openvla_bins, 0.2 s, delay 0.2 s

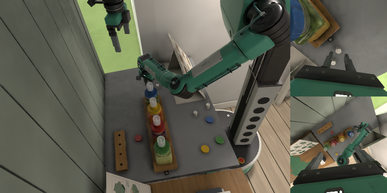R -88 -222 803, 12 65 75, 22 -76 61, 110. L 27 -76 1370, 13 65 75, -73 -45 51, 38. Base. Camera 1062, -13 -65 -75

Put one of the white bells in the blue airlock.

128 128 128 128 128 128 255 130 134 136 128 128 128 87 128 128 128
